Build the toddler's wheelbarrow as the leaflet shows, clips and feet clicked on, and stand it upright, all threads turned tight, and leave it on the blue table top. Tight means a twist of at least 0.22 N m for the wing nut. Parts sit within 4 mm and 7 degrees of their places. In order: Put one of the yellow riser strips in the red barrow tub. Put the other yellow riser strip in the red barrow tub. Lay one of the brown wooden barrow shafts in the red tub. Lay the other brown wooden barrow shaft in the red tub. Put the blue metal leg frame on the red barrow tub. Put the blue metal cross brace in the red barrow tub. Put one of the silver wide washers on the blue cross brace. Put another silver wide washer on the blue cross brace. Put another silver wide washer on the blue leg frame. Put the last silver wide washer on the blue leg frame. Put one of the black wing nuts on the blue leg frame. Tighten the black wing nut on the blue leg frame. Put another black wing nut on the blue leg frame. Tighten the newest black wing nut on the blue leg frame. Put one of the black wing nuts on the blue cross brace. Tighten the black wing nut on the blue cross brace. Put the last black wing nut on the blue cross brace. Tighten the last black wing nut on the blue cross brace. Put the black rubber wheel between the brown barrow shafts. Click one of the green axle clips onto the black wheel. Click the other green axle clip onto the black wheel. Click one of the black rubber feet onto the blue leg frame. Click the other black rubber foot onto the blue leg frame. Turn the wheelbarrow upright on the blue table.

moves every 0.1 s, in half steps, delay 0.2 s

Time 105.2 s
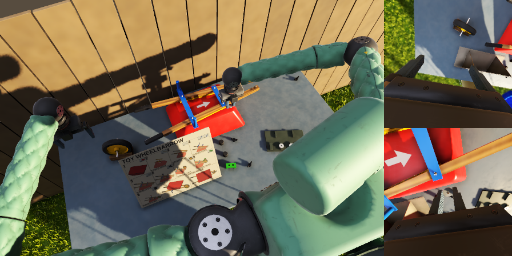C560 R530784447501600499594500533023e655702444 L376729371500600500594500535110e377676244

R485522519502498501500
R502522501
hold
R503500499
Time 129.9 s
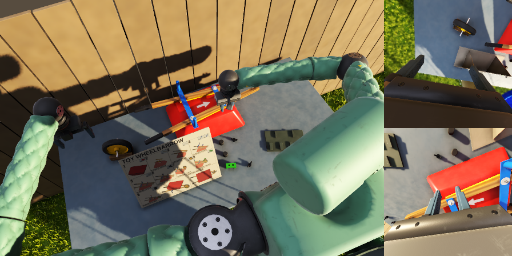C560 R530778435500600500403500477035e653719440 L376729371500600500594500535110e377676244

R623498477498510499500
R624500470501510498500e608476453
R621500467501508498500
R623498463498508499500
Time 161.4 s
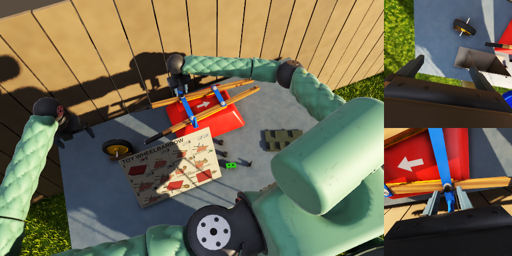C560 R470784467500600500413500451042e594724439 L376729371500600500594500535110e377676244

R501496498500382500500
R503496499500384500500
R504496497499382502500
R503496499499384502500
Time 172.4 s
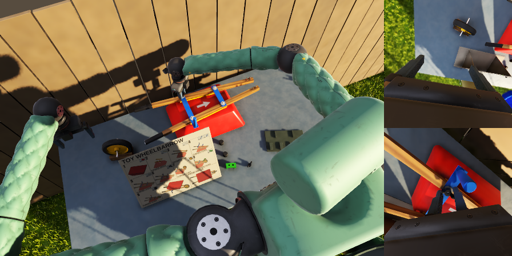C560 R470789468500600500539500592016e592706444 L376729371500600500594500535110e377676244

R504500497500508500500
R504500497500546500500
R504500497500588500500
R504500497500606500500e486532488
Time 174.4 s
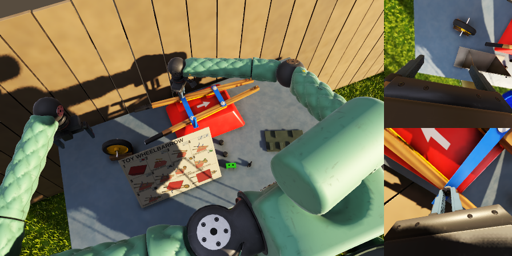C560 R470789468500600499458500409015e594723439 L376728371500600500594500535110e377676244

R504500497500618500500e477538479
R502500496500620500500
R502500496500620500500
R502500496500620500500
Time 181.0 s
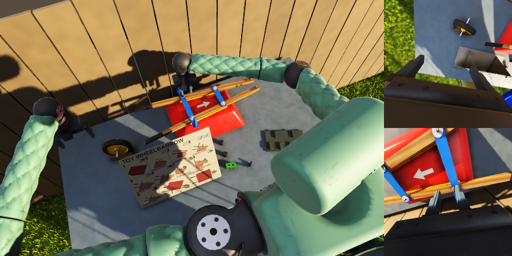C560 R479777462500600500405500467034e604726440 L376728371500600500594500535110e377676244

R577500435500428500500
R581500427500430500500
R585498420498428499500
R589498413498428499500
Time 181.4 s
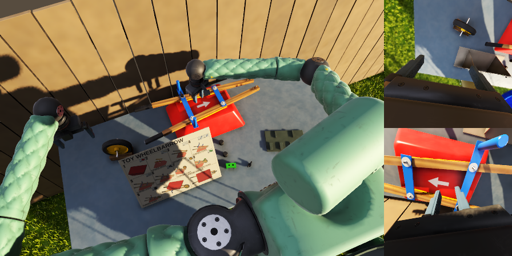C560 R494777450499600501434500425034e621724442 L376728371500600500594500535110e377676244

R591498408498428499500
R592500402498428499500
R590500398498432499500
R588500397500436500500
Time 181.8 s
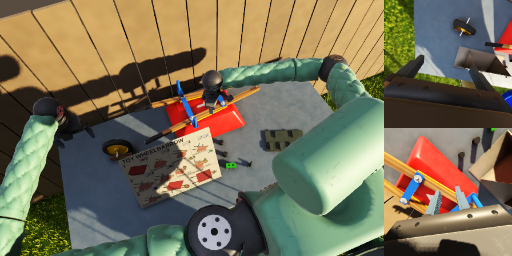C560 R512777433500600500480500402034e639722442 L376728371500600500594500535110e377676244

R586500396500438500500
R584502395498442499500
R585508391499444497500
R582524396498446499500
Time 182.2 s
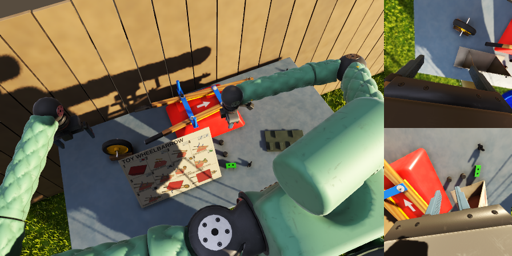C560 R530777412499600501527501404034e654720440 L376728371500600500594500535110e377676244

R575548404498450499500
R563576418498460499500
R550602436498470499500
R531616458500480500500e511548474
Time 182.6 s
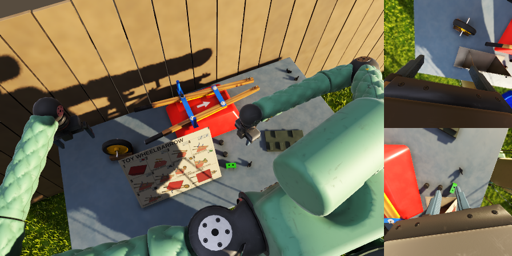C560 R547782391500600500562501422034e664722436 L376728371500600500594500535110e376676244

R519618476500488500500e503546477
R510602489500494500500e499540481
R505572496
R503536499
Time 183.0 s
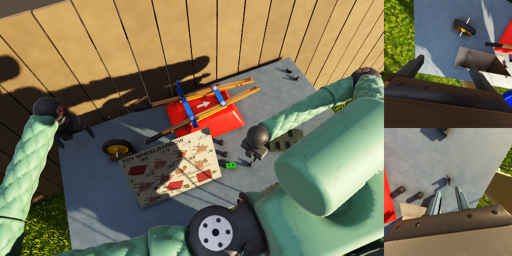C560 R554805381500600500574500433034e668732430 L376728371500600500594500535110e376676245

R504514497
hold
hold
hold
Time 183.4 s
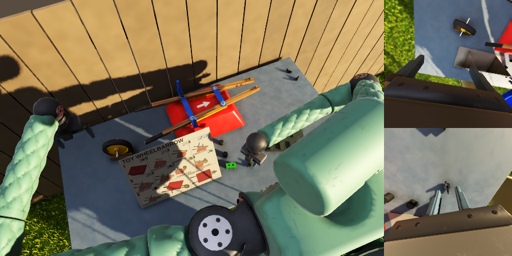C560 R555816381500600500575500434034e669736428 L376729371500600500594500535110e376676245

hold
hold
R500498500
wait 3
R500512500
R500526500500498500500
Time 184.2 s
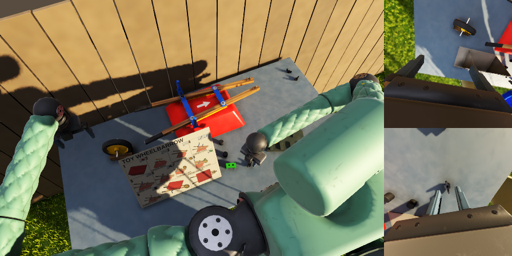C560 R554816381500600500575500434034e668736428 L376729371500600500594500535110e376676245

R500534500
R502534501
R502530501
R503522499
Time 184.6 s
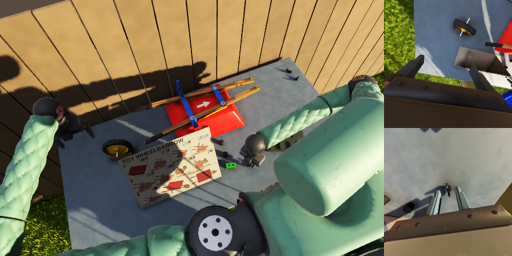C560 R554822381500600500575500434034e668738427 L376729371500600500594500535110e376676245

R503512499
R503502499
hold
R503498499500500500466
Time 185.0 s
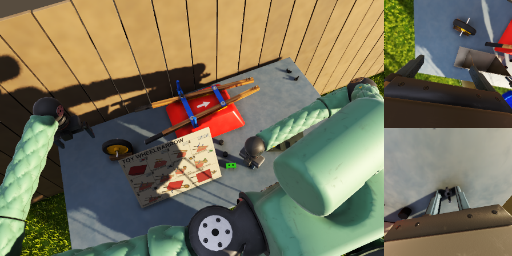C560 R554826381500600500575500434034e668740426 L376728371500600500594500535110e376676245

hold
hold
hold
hold
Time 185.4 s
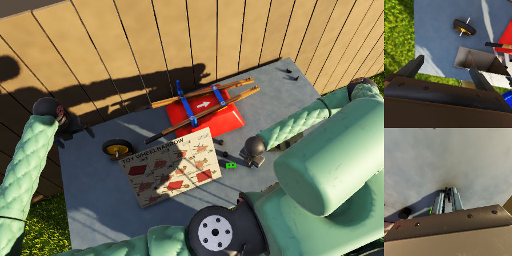C560 R554826381500600500575500434016e668740426 L376729371500600500594500535110e376676245

hold
R501482498
R501460498
R499428502500498500500
R495400509500496500500e491452529
R487384520500492500500e485440537
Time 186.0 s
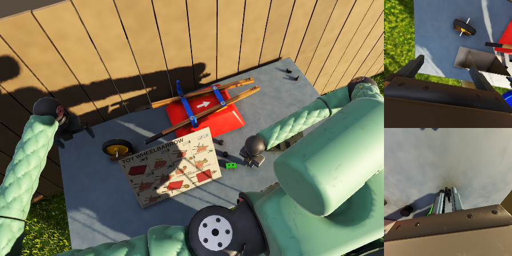C560 R554822381500600500575500434016e668739427 L376729371500600500594500535110e376676245

R476384533500488500500e477436540
R462396550500482500500
R450408569500474500500
R441438582500468500500
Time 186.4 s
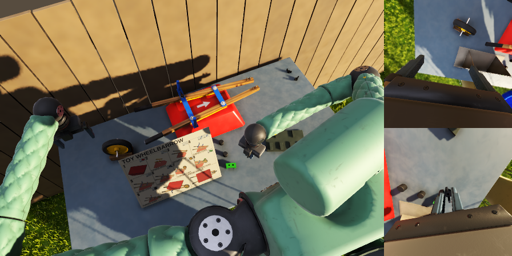C560 R551801385500600500579500438016e666728433 L376729371500600500594500535110e376676245

R432458595500466500500
R427476600500462500500
R425484600500458500500
R422488597502454501500
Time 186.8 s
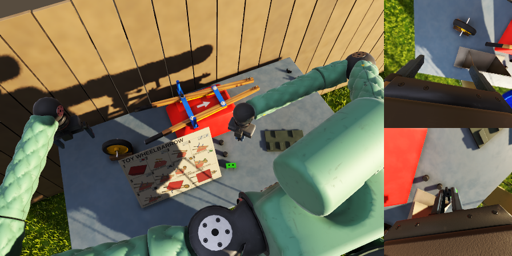C560 R538786402500600500590500457016e657716440 L376729371500600500594500535110e376676245

R419486593502450501500e424468523
R419486586501446503500e419470521
R415484580501440503500
R416486564502434501500
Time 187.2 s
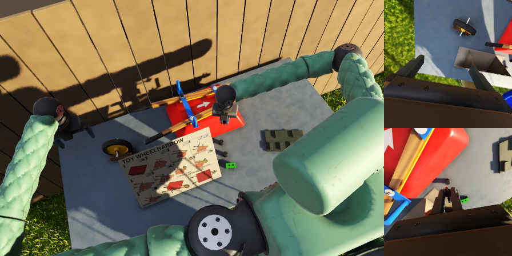C560 R521784423501600500599499489016e644709445 L376729371500600500594500535110e376676244

R421484547502434501500
R425482531502432501500
R434484513500432500500
R441484496500432500500
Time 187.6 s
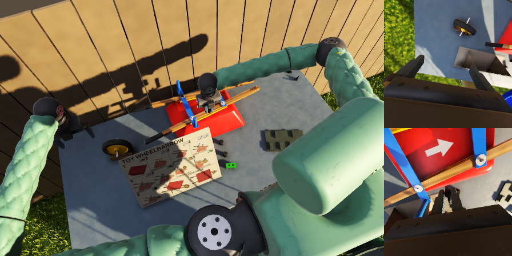C560 R503781437500600500594500534016e627703448 L376729371500600500594500535110e377676244

R445482485499432502500
R451486469502432501500
R458494464502438501500
R476510474500462500500
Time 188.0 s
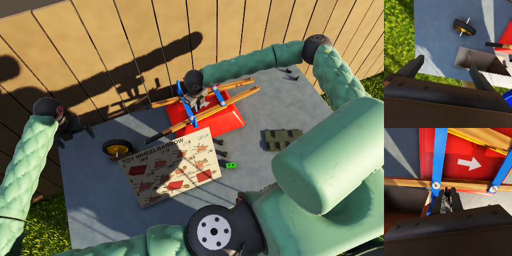C560 R489778438500600500567500575016e614700449 L376729371500600500594500535110e377676244

R494524490499486502500
R504520497
R504506500
hold
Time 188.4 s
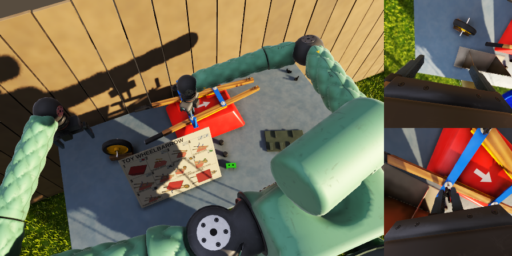C560 R483780433500600500541500591016e607700448 L376729371500600500594500535110e377676244

hold
hold
hold
R503506499
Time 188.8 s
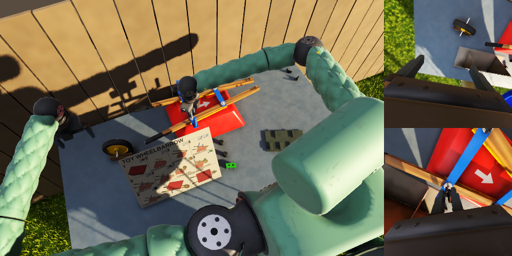C560 R483782433500600500541500591016e607701448 L376728371500600500594500535110e377676244

R504514497
R504522497
R503522499500496500500
R503518499500478500500
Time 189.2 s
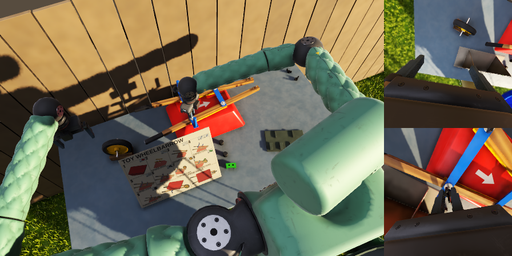C560 R483783433500600500541500591016e607702448 L376729371500600500594500535110e376676244

R503510499500458500500
R503506499500448500500
R503504499500452500500
R503504499500470500500
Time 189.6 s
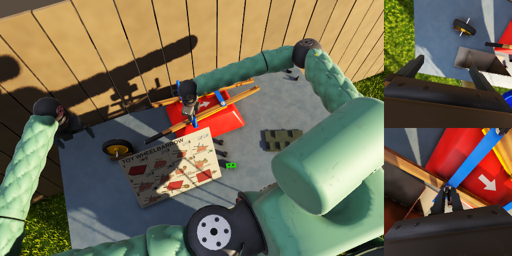C560 R483788433500600500527500596016e606703447 L376729371500600500594500535110e377676244

R503506499
R503502499502498501500
R503500499502506501500
R503500499500544500500
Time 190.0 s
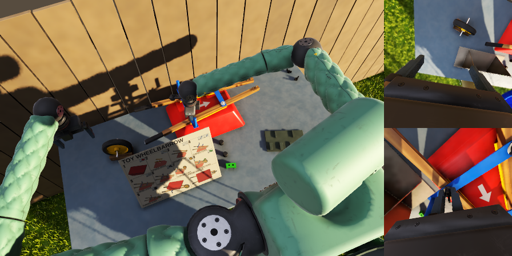C560 R483789433500600500504500600016e605702447 L376729371500600500594500535110e376676244

R503500499500588500500
R503500499500608500500
R503500499500614500500
R503500499500614500500
